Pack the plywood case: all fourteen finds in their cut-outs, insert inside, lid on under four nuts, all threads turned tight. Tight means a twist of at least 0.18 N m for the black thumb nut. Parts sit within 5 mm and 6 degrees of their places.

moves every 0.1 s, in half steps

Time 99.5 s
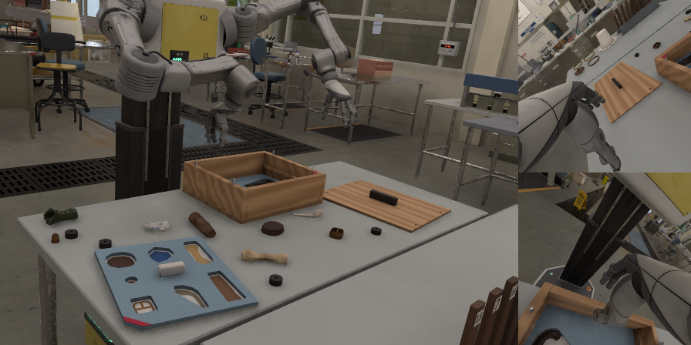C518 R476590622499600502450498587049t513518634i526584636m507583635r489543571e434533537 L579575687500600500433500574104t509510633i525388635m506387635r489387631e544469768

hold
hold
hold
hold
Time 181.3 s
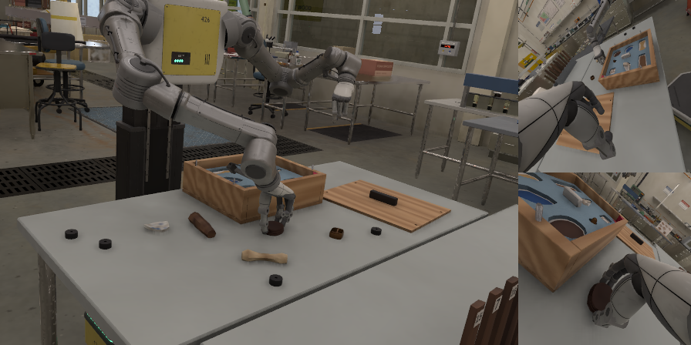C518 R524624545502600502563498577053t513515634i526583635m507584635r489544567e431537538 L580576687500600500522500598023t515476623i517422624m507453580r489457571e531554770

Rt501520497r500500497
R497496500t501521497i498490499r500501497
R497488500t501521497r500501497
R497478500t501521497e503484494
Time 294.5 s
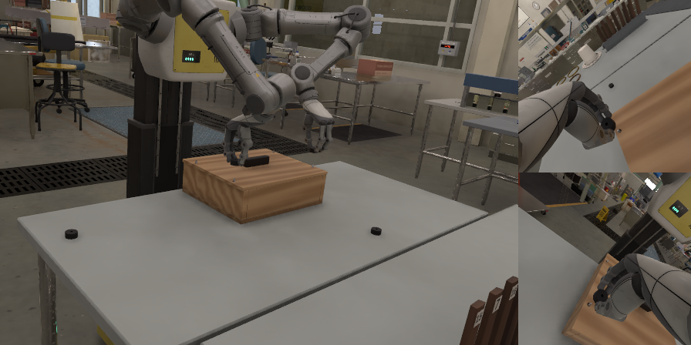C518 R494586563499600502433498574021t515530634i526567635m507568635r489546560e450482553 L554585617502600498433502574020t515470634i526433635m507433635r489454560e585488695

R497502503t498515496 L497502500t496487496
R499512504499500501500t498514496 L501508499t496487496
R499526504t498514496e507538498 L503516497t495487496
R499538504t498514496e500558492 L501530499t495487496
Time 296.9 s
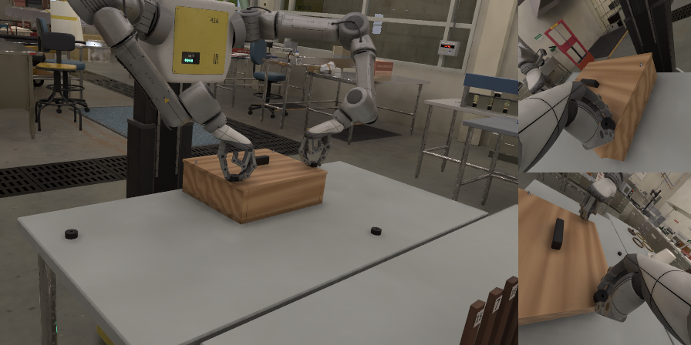C518 R495597562502600501599498514020t515530634i526566635m507567634r489546560e405491541 L555597617497600499599503513020t515470634i526434635m507434635r489454560e583495684

R496500502500606500500t498522493 L499500501501606499500t496480494
R496500502500606500500t498521493 L499500501501606499500t496480494
R497500503497606500500t498521494e552540501 L499500501501606499500t496480494e449500401
R497500503497606500500t498521494 L499500501501606499500t496480494
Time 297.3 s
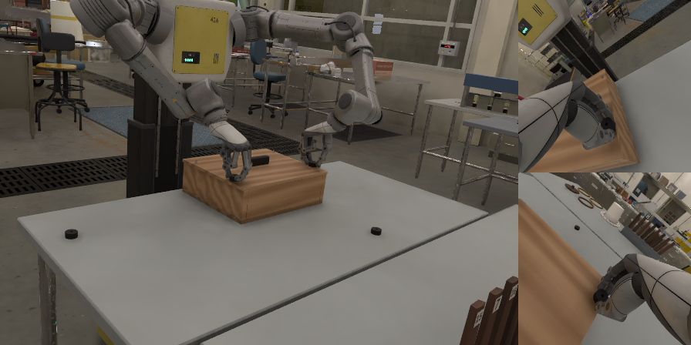C518 R495597562502600499575498434020t515531634i526567635m507567634r489546560e409497540 L555597617498600501575502434020t515470634i526434635m507433635r489454560e575496666

R497500503497606500500t498520494e586544509 L499500501501606499500t496480494
R496500502497606500500t498521494e592538514 L499498501501606499500t496480494e458500442
R497500503499600501500t498521494 L499500501501600499500t496480494
R497500503497590503500t498521494m500491497 L499500501501588499500t496480494
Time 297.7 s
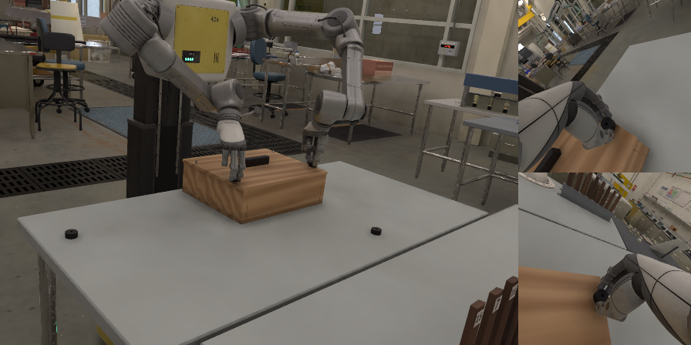C518 R495597562502600498512498401020t515531634i526567635m507567634r489546560e425506543 L555597617499600502511502401020t515470634i526434635m507433635r489454560e567494654

R496500502497566503500t498521493e555526517 L497498500501564499500t496480494
R496500502t498521493 L497498500501534499500t496480494
R496500502499510501500t498521493 Lt496480494
Rt498521493 Lt495486496i499505498m500506497
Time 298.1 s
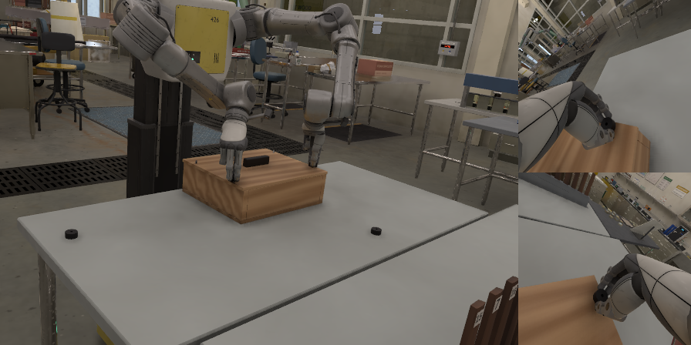C518 R494597563500600498490498401020t515531634i526567635m507567635r489546560e431509545 L555597617500600503489503401020t515470634i526434635m507433635r489454560e563491650

Rt498520494 Lt494487496
R496500502t498511497i499495498m500495498 Lt497493498i499503499m500503498
R497500503t500501500i500499500m500499500 L497500500t500499500i500501500m500501500
R499500504500498500500t500499500i500501500m500501500 L497498497t500501500i499500500m500500501
L497498497500498500500i500499500
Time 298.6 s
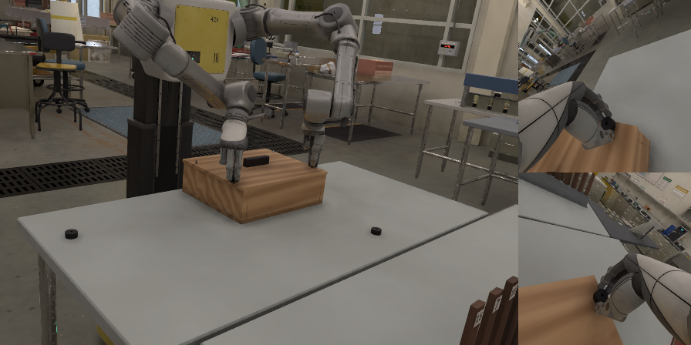C518 R494597563500600497490497401023t515530634i526569635m507569635r489546560e432509545 L555597617500600503489503401023t515471634i526431635m507431636r489454560e563491650

R499500504500498500500t500499500i500501500m500501500 Lt500501500m500500499
Rt500499500 Lt500502500m500500499
R499500501500484500500t499496500i499504500m500504500 L499500501499484499500t499505500i500497500m500496499
R499500501500454500500t499496500i499507500m500507500r500498505 L499500501499454499500i499494500m500493500r500502505
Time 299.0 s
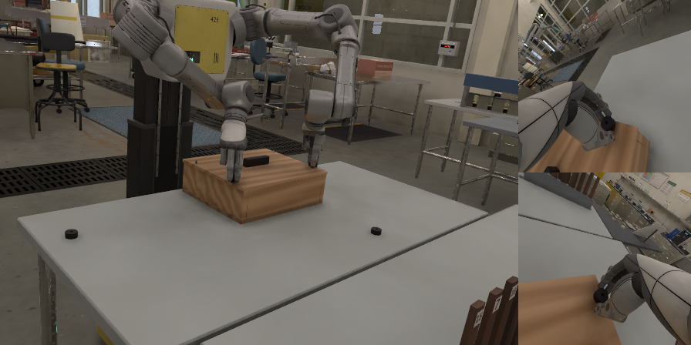C518 R494597563500600497499497400028t515527634i526572635m507572635r489546560e431509545 L555597617501600503498503400029t515474634i526429635m507428635r489454560e563492650

R499500501500424500500i499508500m500508500r500497507e450470485 L500500503500424500500t500502500i499493500m500492500
R499498501500404500500i500503500m500503500r500497507 L500498503499404501500m500496500r500501507
R497496500501390499500r500499506e412456481 L502498504499392501500i500499500r500501506
R496496502501386499500 L502498504499386501500m500501500r500501505
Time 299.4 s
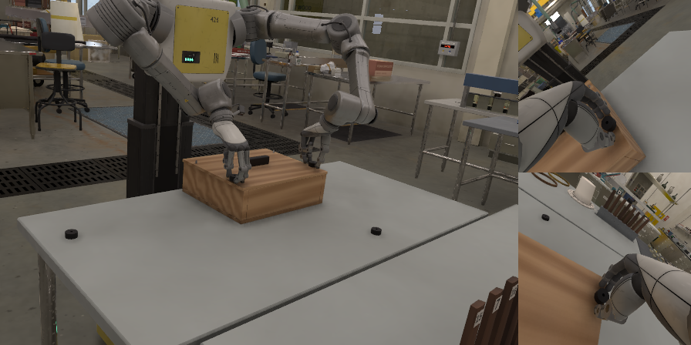C518 R494598563501600498564498423035t514525634i526577635m507577635r489543569e418502541 L555597617499600503563503423035t514475634i526423635m507423635r489456569e571498659

R496496502501384499500r500501503e413458492 L502498504499386501500r500501503e550516579
R497496500501384499500 L502498504499386501500r500500502
R499496499501384499500 L502500504499384501500
R499498499503386500500 L500500506497386500500
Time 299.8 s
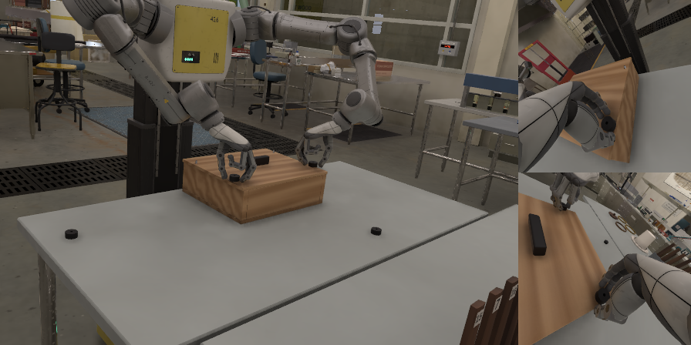C518 R494598563502600499600498495035t514525634i526576635m507576635r489544571e404494540 L555598617498600501600503495035t514475634i526424635m507423635r489456571e581499678

R500496497503386500500 L500498506497386500500
R500496497503386500500e540496501 L500498506497386500500e526484600
R500496497503386500500 L499496504497386500500
R497498497501386501500 L497496503497384500500
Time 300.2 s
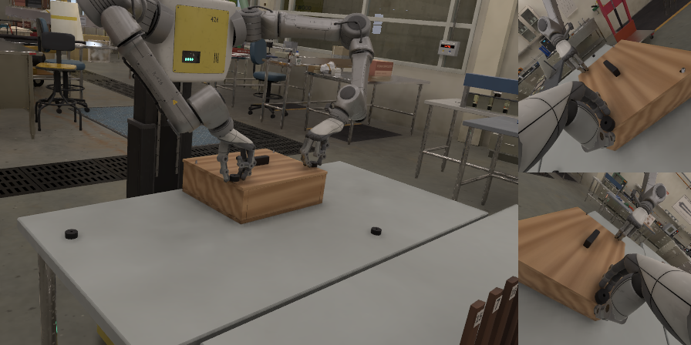C518 R494598563502600501571498570035t514525634i526576635m507576635r489544571e410492541 L555598617498600499571502570035t514475634i526424635m507424635r489456571e586495698

R500496500501386501500 L496496502497386500500
R503496500501386501500e612514519 L496496502497386500500
R503496500501386501500 L496498502497386500500
R503496500500386503500 L497498503499386499500e499508477
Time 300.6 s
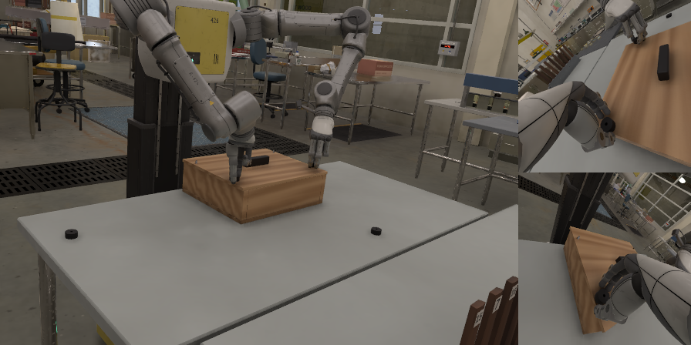C518 R494598563501600503507497600035t514525634i526576635m507576635r489544571e430495544 L555597617499600497507503600035t514475634i526424635m507424635r489456571e586489701

R501496501499386501500e607524536 L496496504500386497500e500546476
R503498503499386501500 L493500507501386499500
R500500503497386503500 L495500506501386499500
R501496501497384503500 L496498502501386496500e476548404
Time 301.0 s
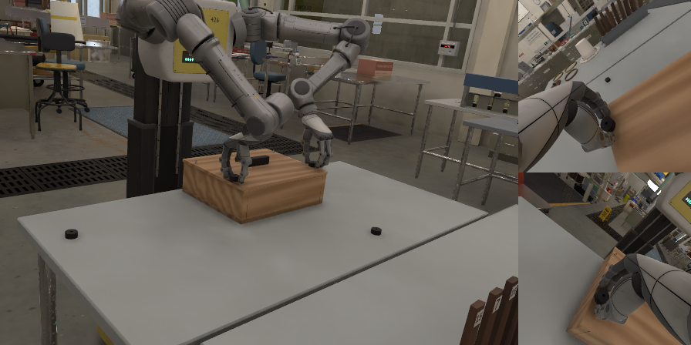C518 R494598563499600502424498565035t514525634i526576635m507576635r489544571e449496551 L555597617500600498424501565035t514475634i526424635m507424635r489456571e586499694

R500496503499390501500t500503500i500497500m500497500e570490541 L494498500502394494500t500498500i500503500m500502500
R500496503499404501500t501505500i500495500m500495500e544494529 L493496499501406496500t501497500i500504500m500504500
R499498501499430501500i500495500m500495500 L493498502503432497500i500504500m500504500
R499496501499464501500t501504500i500495500m500495500 L494496500503464497500t500497500i500504500m500504500
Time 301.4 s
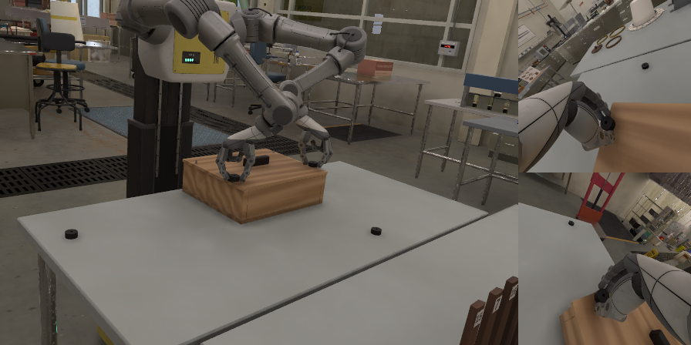C518 R495598563498600501401498514027t515529634i526572636m507572635r489544571e458493557 L555598617502600499401502515029t515472634i526428635m507427635r489456571e581507679

Rt501504500i500495500m500495500 L497496500i500504500m500504500
Rt500499500i500495500m500495500 Lt500497500i500504500m500504500
R499498501500514500500t500501500i500499500m500499500 L497498500500514500500i499500500m500504500e500490500
R499498501499544499500t500505499i499498499m499498499r500500499 L497498500500544500500t500497501i500499500m500499500
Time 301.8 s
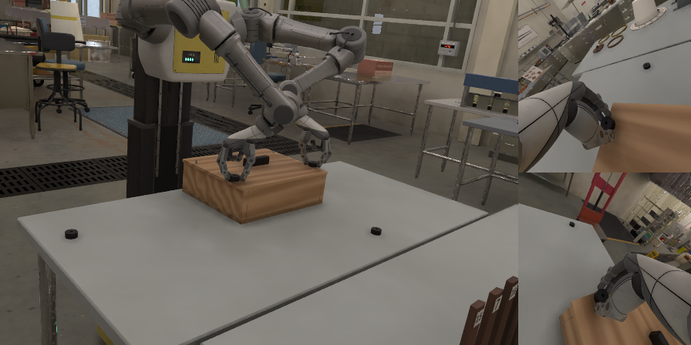C518 R495597563497600501401497516023t515529634i526569636m507569636r489544571e459493557 L555597617503600500401503517024t515470634i525430636m507430636r489456571e581506678

R500498500499576499500t501506499r500500497 L497498503500576500500t500498499i500503499m500501499e520470550
R499498501500598500500t501506499i500497499m500496499 L497498503500598500500t500497499m500503499r500500497
R497498500501610499500i500496499r500500497 L499498501499610501500t500497499i500505499m500505499e528460589
R497498500501614499500t500505499r500500497 L500498503499614501500i499503500r500500497
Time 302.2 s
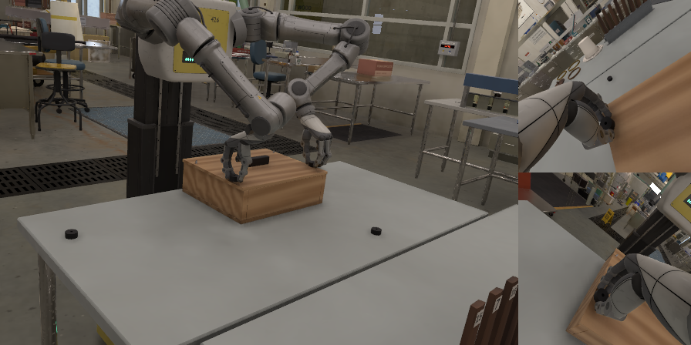C518 R495597563498600501437497578022t515531634i526569636m507569636r489544568e449499551 L555597617502600499436502577022t515470634i526432635m507431635r489456569e585499691

R496498499501614499500t500505499m500496498r500501497 L499496504499616501500t500496499m500503499r500500497e515458580
R496500499501612499500 L499498504499616501500t500495499
R494500500500614497500 L500498503499616501500t500496499r500499498
R494498500500614497500e394488472 L500498503499614501500t500496499
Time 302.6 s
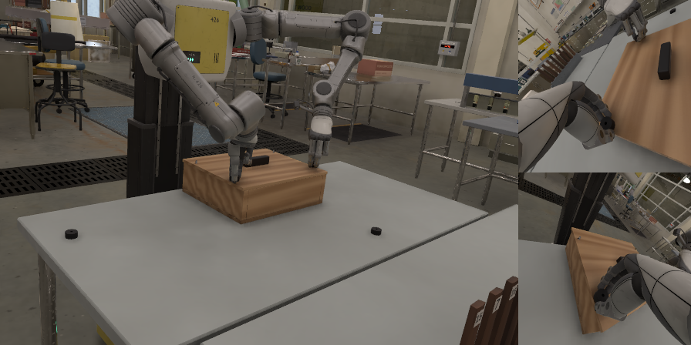C518 R495598563499600502515498599022t515531634i526568635m507569635r489545565e428500543 L555598617501600497515502599022t515470634i525432636m507431635r489456566e587492704

R494498500500614497500 L500498503500614503500
R494498500500614497500 L501498501500614503500
R496498502500614497500 L501498501500614503500e491522435
R495498503500614497500 L500498500501614501500
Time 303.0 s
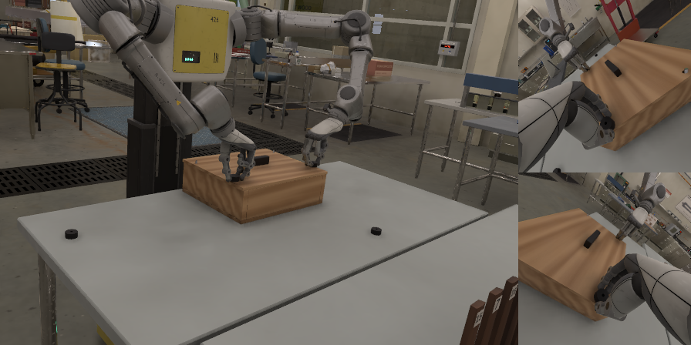C518 R495598562501600502576498564022t515531634i526568635m507569635r489545565e409495540 L555598617498600497577503564022t515469634i525432636m507431635r489455566e586492698

R496498504500614497500 L500498500501614501500
R496498504500614497500e503472503 L501498499501614501500
R499498504499612499500e518490500 L499498499503614500500
R498498506497612500500e521524497 L499498499501614499500
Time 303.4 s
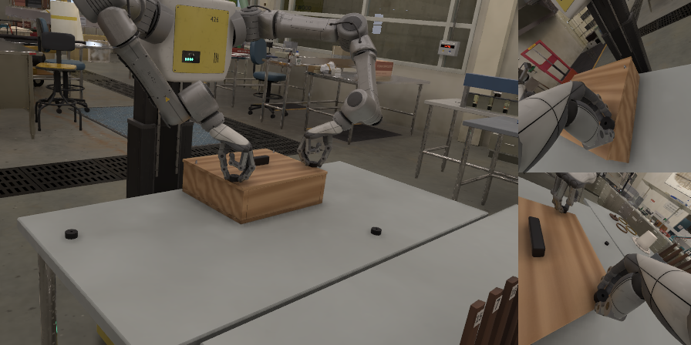C518 R495598562503600502597498477022t515530635i526568635m507569635r489545565e407490541 L555598617497600500597503476022t515470634i525432636m507431635r489455566e581496677

R496498504496612502500 L499498499501612499500
R495498506496612502500e565544502 L497498497501614499500
R498498506496614502500e591540509 L496498499501616499500e445502414
R498498506496614502500 L496498499501614499500
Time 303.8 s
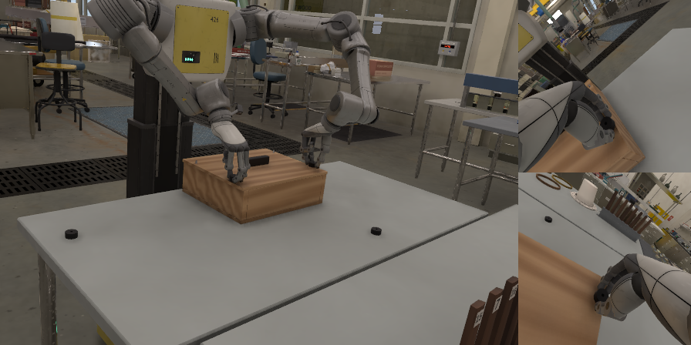C518 R495598562502600500549498413022t515530634i526568635m507569635r489545565e418498541 L555598617498600502548503413022t515470634i525432636m507431635r489455566e571496659

R499498507496608502500e595540520 L496498499500606497500t499496500
R498498506497594503500 L496498499500594497500t499496499i500502499
R499498504497568503500 L496498499501570499500t499496499
R499498504497534503500 L496498499501536499500t499496499
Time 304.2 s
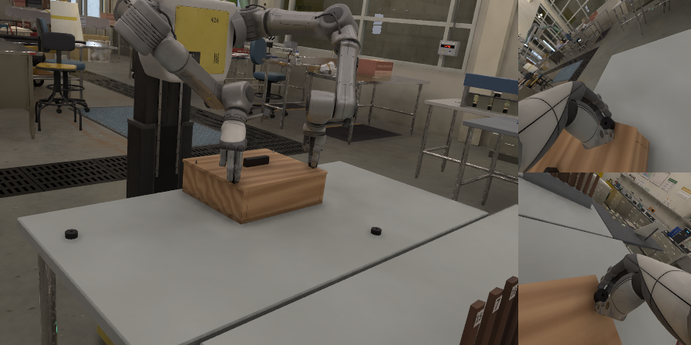C518 R495598563501600498491498400022t515530634i526568635m507569635r489545565e432505545 L555598617500600503491503400022t515470634i525432635m507431635r489455566e563491650

Lt499496500
Lt499496500
Lt499496499
Rt500503500i499499500m500498500 Lt500498499i500501500m500502500
R499496504t500501500i500499500m500499500 L496496502t500500499i500501500m500501500
R499494504t500499500i500501500m500501500 Lt500501500i500499500m500500499
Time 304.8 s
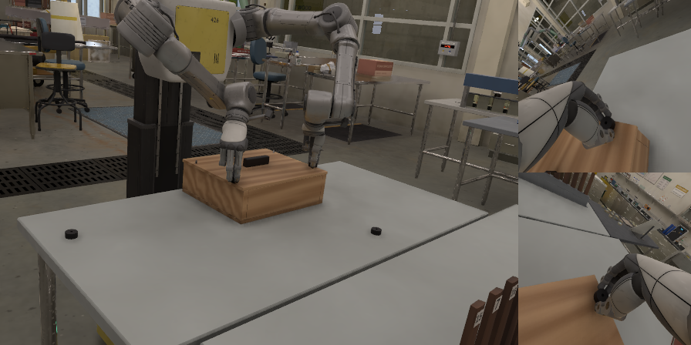C518 R495598563500600497489497401023t515530635i526569636m507569636r489545565e434506545 L555597617500600503490503401023t515470634i526431636m507430636r489455566e562490649

Lt500501500m500499499
Rt500499500i500501500m500501500 Lt500501501i500499500
R497496503500498500500t500498500i500501500 Lt500502500i500499500m500499500
R499496501500482500500t499495500i500505500m500504500 L499496501500484500500t499505500i500495500m500496500
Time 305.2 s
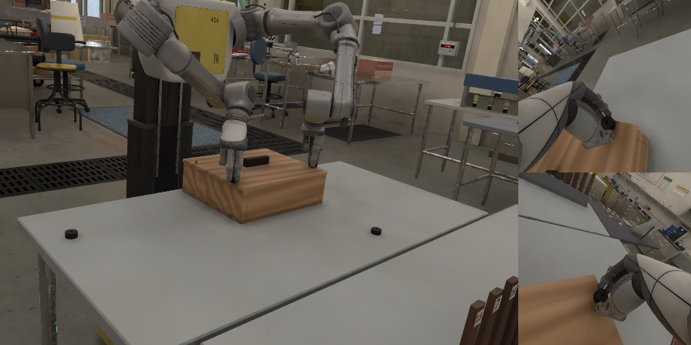C518 R494597563500600498490498401025t515529635i526570636m507571636r489545565e433506545 L555597617500600503490503401026t515471634i526429636m507429635r489455566e562490649

R499498501500454500500i499507499m500505499r500499503e475478492 L500496503500454500500t499504500i499493500r500501503
R499498501500424500500t500498499r500499504 L500498503500424500500m500496500r500501504
R499498501500402500500i500502500r500499505e428466482 L502500504500402500500i500498500r500501504
R497500500501390499500m499501500 L502500504499390499500r500500503
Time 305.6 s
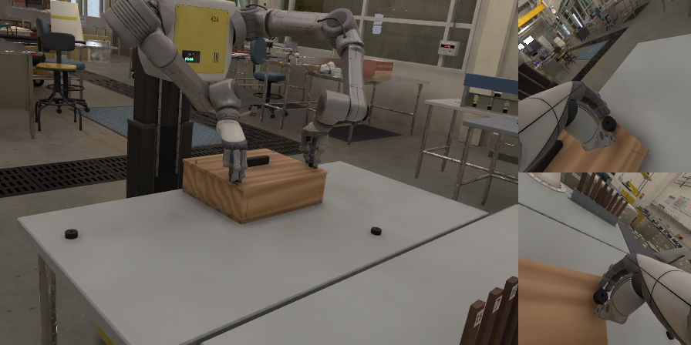C518 R495597563501600497538497407035t514525634i526577635m507576635r489544569e425500542 L555597617499600503538503407035t514475634i525423636m507424635r489457569e568495655

R496498502501384499500e404464487 L502500504497386500500
R496496502501384499500r500500501e416458492 L502498504499384501500i500501500
R497496503501384499500 L500498506499386501500
R497498500501384499500 L500498506499386501500
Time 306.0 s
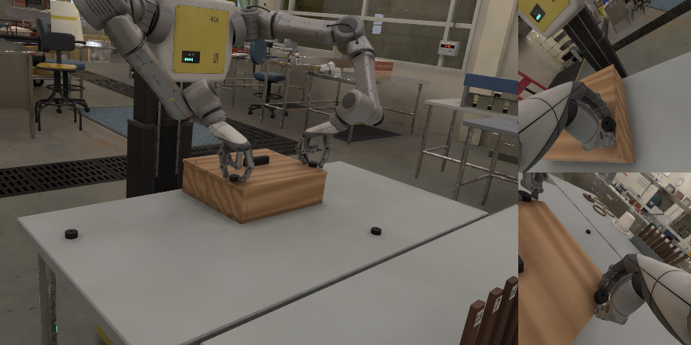C518 R495597563502600498594498465034t514526634i526576635m506576635r489543571e408493541 L555597617498600502594502465035t514475634i526424636m507424635r489456571e578498672

R497498500503386500500 L500498506497386500500
R497498500503384500500 L499500504497384500500e535492606
R499498499503384500500 L500498503496386502500
R497498497503386500500e552524501 L499498504496386502500
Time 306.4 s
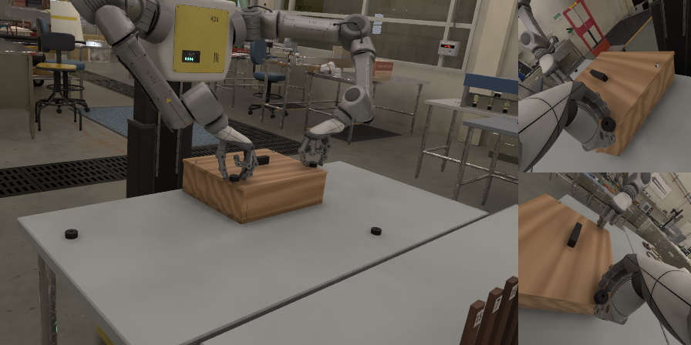C518 R494597563502600500593498537034t514526634i526576635m506576635r489543571e407491541 L555597617498600500593502536035t514475634i526424636m507424635r489456571e586496694

R499498499503386500500 L499498504497386500500
R499500499501386501500 L495496503497386500500
R501498501501384501500 L494496500497386500500
R501498501500384503500 L496498502497384500500
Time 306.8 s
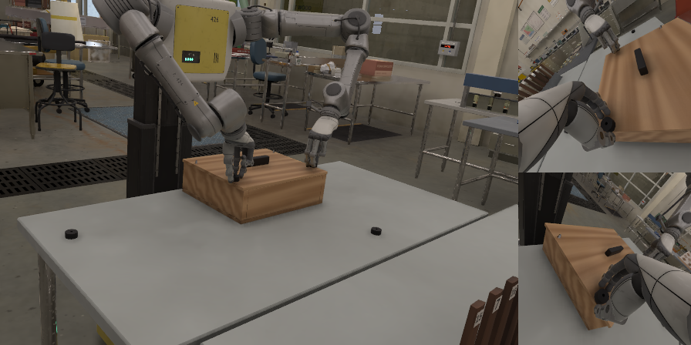C518 R494597562502600503526497597034t514525634i526576635m506576635r489543571e423495542 L555597617499600498527502596035t514475634i526424636m507424635r489456571e587490703

R501498501500386503500 L496498502499384499500e499508475
R501498501499386501500 L496498504500386497500
R500498503499386501500e610498545 L495498506501388499500
R500496503497384503500 L493498505501386499500
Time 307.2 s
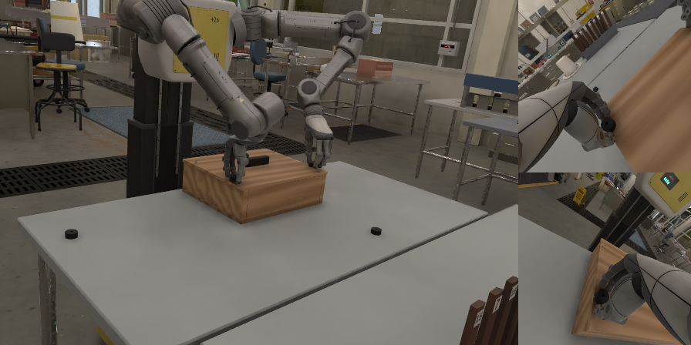C518 R495597562500600503456498590034t514525634i526576635m506576635r489543571e445497549 L555597617500600497455502590035t514475634i526424636m507424635r489456571e586494695

R500496503497384503500e583496545 L494498500501386496500
R499498504497390503500t500502500i499496500m500498500 L493500502503392497500t501496500i500504500m499503500e470544404
R499498501499404501500t500503501i499495500m500496501 L493498499503406497500t501494500i500506500m499504500
R499496501499430501500i500495500 L494496500503430497500i500506500m500504500
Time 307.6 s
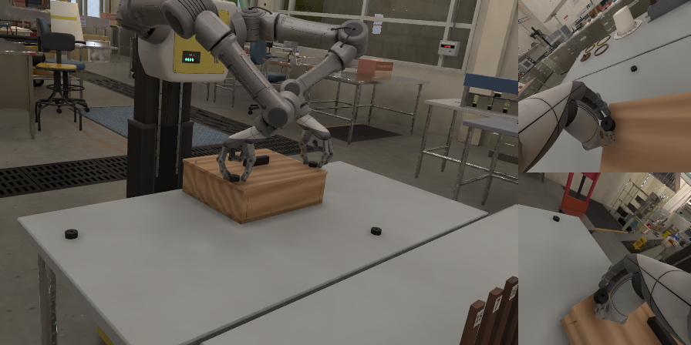C518 R495597563498600501403498523030t515527634i525573636m506574635r489543571e458493557 L555597617501600498403501524029t515472634i526427636m507426635r489456571e581502679

R499498504499464501500t501504500i500495500m500495500 L495496503503464497500t501495500i500506500m500504500
R499498504499488501500t501505500i500495500m500494500 Lt500500499i500506500m500504501
Rt501505500i500495500m500494500 L497498500501498499500i500501499m500504500
R499498501500514500500t500499500i500499500m500497500 L497498500501514499500t500499500i499504499m500501500
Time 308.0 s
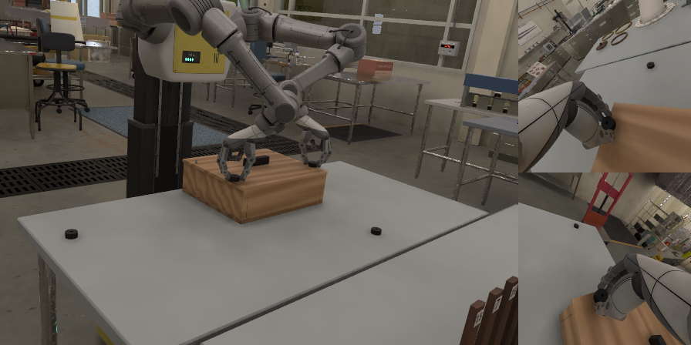C518 R495597563497600500400497507023t515530634i526569636m506569636r489543571e460491558 L555597617502600500400502508024t515470634i526431636m507430636r489456571e580504676

R497498500500544500500t500504499i499497499m500498498r500500499 L497498500499544499500t501494500i499505499m500501499r500500499e510484522
R499498499500576500500r500500497 L497498500499576499500r500500497
R497500500500598500500t500505499 L497498503500600500500t500495499m500502499e527464572
R497500500500610500500r500500497 L497498503499610501500r500500497
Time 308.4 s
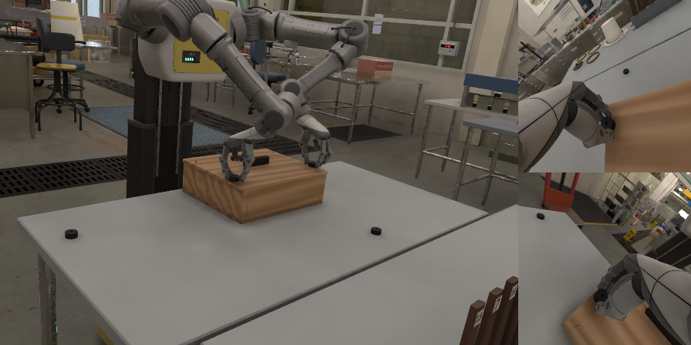C518 R495597563497600501410497544022t515530634i526569636m506570635r489543569e454496554 L555597617503600499410503544022t515469635i526432636m507430635r489456569e583499685

R497498500500614497500t500504499r500501497 L497498503499614501500t500496499r500499497e524460591
R496498499500616497500t500504499 L497498503499616501500t500495499
R496498499501616499500t500504499r500501498 L499498501499616501500
R494498500501614499500 L500498503499616501500
